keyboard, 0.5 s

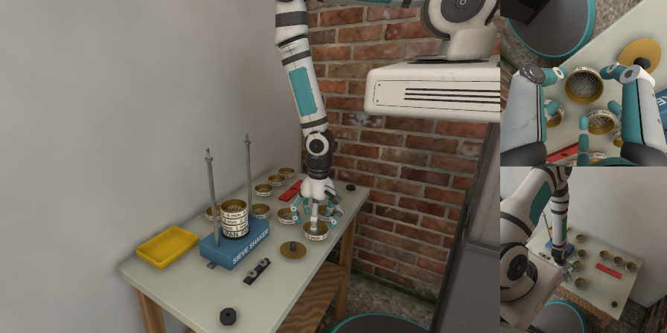R 184 484 750, 0 100 0, -81 0 59, 90, tips 0 -53 146, 50 -16 146, 31 43 146, -31 43 146, -50 -17 146. Base. Camera 543, -2 37 93, 100 4 0

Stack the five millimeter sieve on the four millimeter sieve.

> a1 f29 x10 thumb 0 5 0 index -5 1 0 middle -3 -3 0 ring 3 -4 0 little 4 2 0
